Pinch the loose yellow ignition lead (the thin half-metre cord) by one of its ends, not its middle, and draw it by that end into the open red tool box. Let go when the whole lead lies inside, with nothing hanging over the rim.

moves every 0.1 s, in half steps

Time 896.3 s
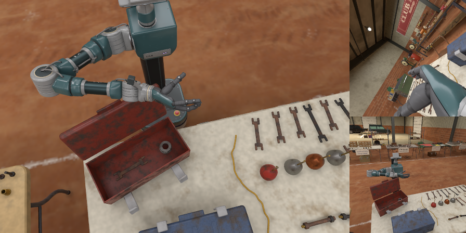C567 R511690357590483539540503408096t515488623i521606624m504606625r487607622l472604602e379698374

R502500502
Rm500498500
Ri498500500m500481499r500489501l500498501
Ri496500500m500456485r500458494l502476507
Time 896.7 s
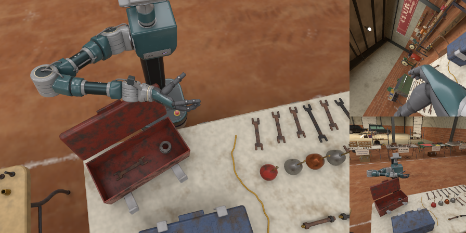C567 R511690357590483539540503408096t515488623i520606624m504594625r487600622l472602603e379699374

R503498505i495500500m502445462r502437467l506446496
Rm502458456r503449447l507439468
Ri498500500m502482469r502476456l505461455
Rr501496479l501489465
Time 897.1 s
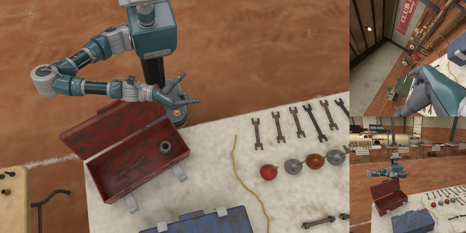C567 R511690357590483539540503408071t515488623i516604624m506544580r490540572l479538570e379698374

Rm500499494l500501483
Rm500500495r500500498
R502498502r500501496l501500497
R502492502e498498500
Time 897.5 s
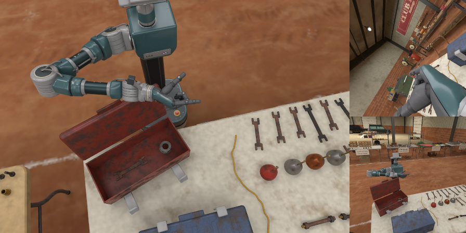C567 R511690357590483539540503408072t515488623i516605624m506544575r490540568l479539560e379698374

R502482502r500500498e498488500
R501474504r500500499e498478500
R503468505e498472500
R504460503e498464500
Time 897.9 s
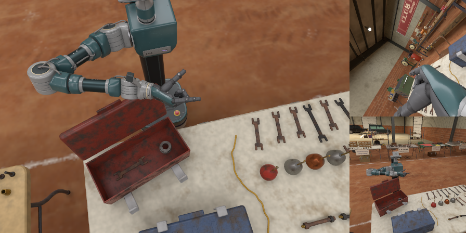C567 R511684357590483539540503408072t515488623i516605624m506544574r490540566l479539560e379694374

R504452503e498458502
R502444502e497452504
R501444504e497452504
R501450504e498456502
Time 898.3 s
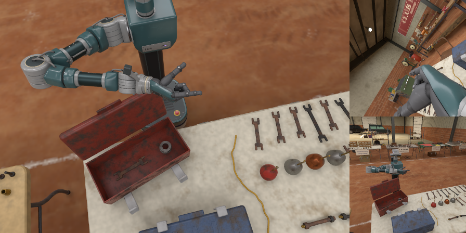C567 R511673357590483539540503408072t515488623i516605624m506544574r490540566l479539560e379683375

R503456505e498460500
R502456502e498460500
R502454502e498458500
R502452502e498458500
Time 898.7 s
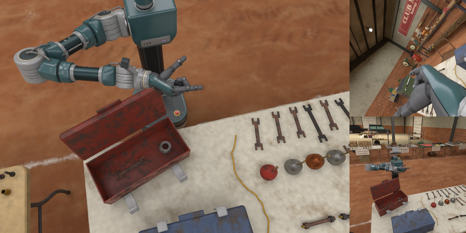C567 R511664357590483539540503408072t515488623i516605624m506544574r490540566l479539560e379674375

R503452505e498458500
R503452505e498458500
R503452505e498456502
R502456502e498462500
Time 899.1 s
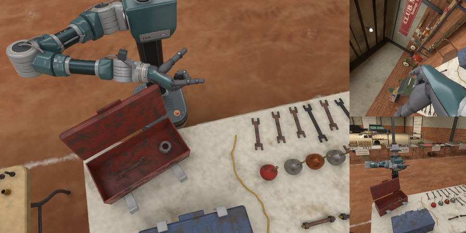C567 R511655357590483539540503408072t515488623i516605624m506544574r490540566l479539560e379664375

R502456502e498462500
R502452502e498458500
R503452505e498458500
R503452505e498458500
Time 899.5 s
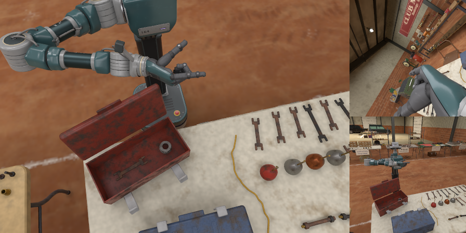C567 R511645357590483539540503408072t515488623i516605624m506544574r490540566l479539560e379655375

R503452505e498458500
R502450502e498456502
R501454504e498460502
R503460505e498464500
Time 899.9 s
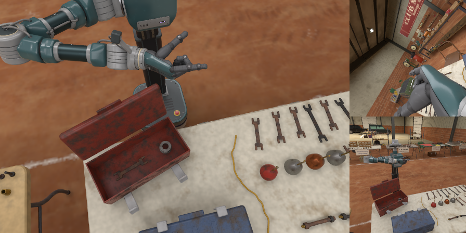C567 R511636357590483539540503408072t515488623i516605624m506544574r490540566l479539560e379646375

R503458505e498464500
R504458503e498464500
R502458502e498464502
R501462504e498466500
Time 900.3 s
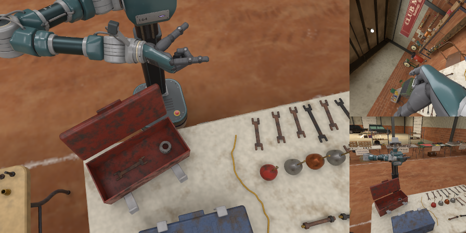C567 R511628357590483539540502408072t515488623i516605624m506544574r490540566l479539560e379638375

R501458504e496464499
R503454505e498458500
R504452503e498458500
R503452505e498458500
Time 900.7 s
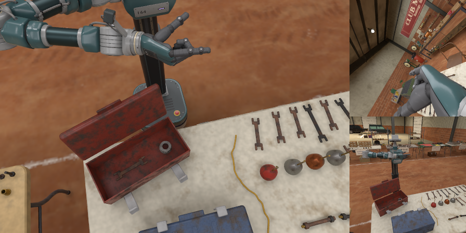C567 R511620357590483539540503408072t515488623i516605624m506544574r490540566l479539560e379629375

R503454505e498460500
R503458505e496464499
R504466503e496468497
R502472502e496476499
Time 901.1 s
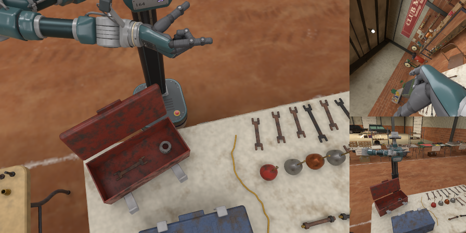C567 R511611357590483539540503408072t515488623i516605624m506544574r490540566l479539560e379620374

R501482504e496486499
R501490504
hold
hold
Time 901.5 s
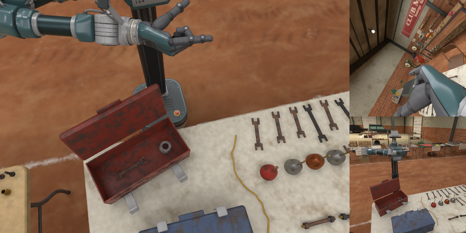C567 R511610357590483539540503408072t515488623i516605624m506544574r490540566l479539560e379618374

R510516502507498495500t500504501i500497501
R516536501517498489500t500509501i500491501
R520562500526498483500t500511501i500489501
R523574499531498478500t500513500i500488500
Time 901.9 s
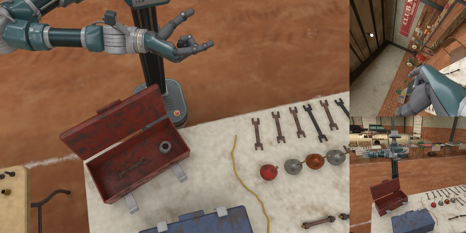C567 R513616356589474538542509409059t515496624i516597625m506544574r490540566l479539560e381626370

R526584501534498474500t500512500i500487500
R528586504536500475500t500513500i500487500
R527586506536502475500t500514500i500487500
R527586508536504475500t500513500i500488500
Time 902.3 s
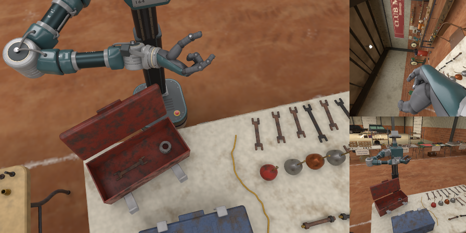C567 R519634356581448527545525414032t515514624i516579625m506544574r490540566l479539560e388651365

R527586508538506475500t500510500i500489500
R527584508537508477500t500508500i500496500
R529582508539510478500t500501500i500496500e551594512
R529580510539510479500t500502500i499497500e554586517
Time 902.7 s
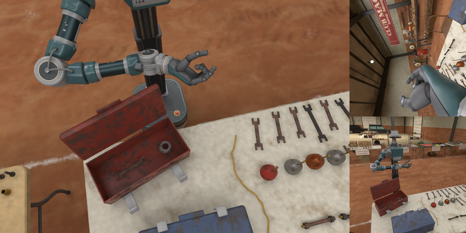C567 R523649356573432509545537419021t515522624i516572625m506544574r490540566l479539560e398673367

R531580510539510481500i500498500e555582522
R531578510538512483500t501510498i501491498m500500498r500500498l500500498
R532576511540512484500t500501500i500499500m501500500r500500499l500500499
R534572513542512486500t500506499i500494499m500500499r500500499l500500499
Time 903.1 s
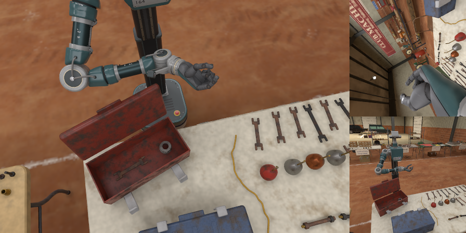C567 R529666357562424481545555429014t516526624i516566625m507543573r490540565l479539559e410689372

R534570511542512486500t499497501i499504501m500500501r500500501l500500501
R534568511542510486500
R535566509541510488500
R535562509541508488500
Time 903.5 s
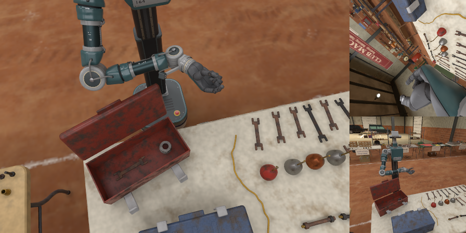C567 R535680358553428455546569444017t515525624i515569625m506544574r490540566l479539560e421701380

R537560510543508489500e552534535
R537558510544508487500
R537556508542506486500
R536556505542506486500
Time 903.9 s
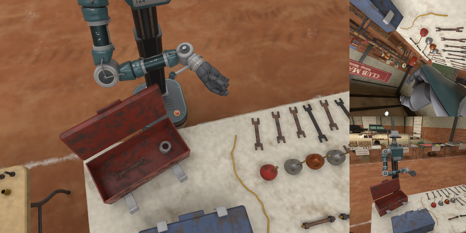C567 R542692358544440433551578463017t515525624i515569625m506544574r490540566l479539560e431708388

R534552505542504486500
R532550505542504486500
R532548505542504484500
R532546503542506484500
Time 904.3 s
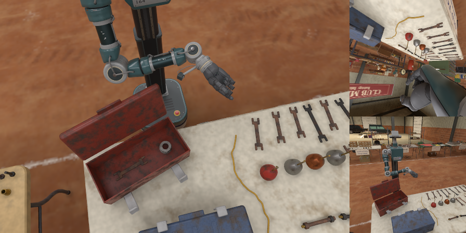C567 R548703358536458417559580485017t515525624i515569625m506544574r490540566l479539560e439713395

R530544502541506482500
R528542502541506482500
R526540501541504482500e526502512
R526538501539504481500e525490489
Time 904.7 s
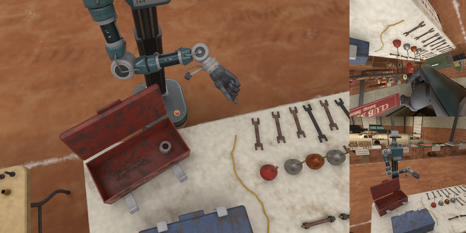C567 R553712358529477407567574502017t515525624i515569625m506544574r490540566l479539560e445714401

R525536499539506481500e522480472
R524534501539506479500e521476468
R524532503539506479500e519476467
R520532500539508479500e517476467
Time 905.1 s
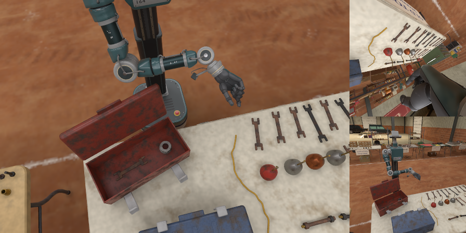C567 R558721357522502402578560519017t515525624i515569625m506544574r490540566l479539560e449710395

R520528500539508479500e515474466
R520526500539508479500e513474468
R520524500537508477500e512474470
R518524500537510477500e510474471
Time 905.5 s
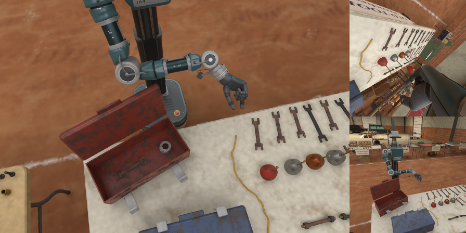C567 R562727356518522404586544526017t515525624i515569625m506544574r490540566l479539560e452705389

R516522499537510477500e508472471
R515520499537510479500e508472471
R515518497537512479500e506474473
R515516497537512477500e505476476
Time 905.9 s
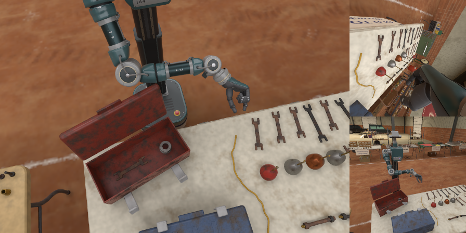C567 R565732356515546413594520527017t515525624i515569625m506544574r490540566l479539560e454700383

R513512499535512477500e503488486
R511510496531510480500e500492492
R509508498526508485500e499494494
R507504497519506490500e502492492
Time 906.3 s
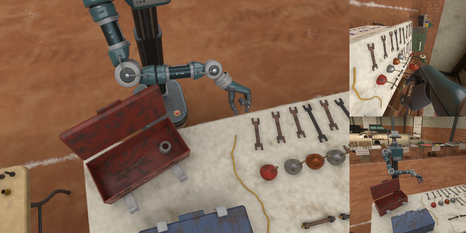C567 R567735355517561423597502523017t515525624i515569625m506544574r490540566l479539560e454698381

R502500500509504494500
R500500502
hold
hold
hold
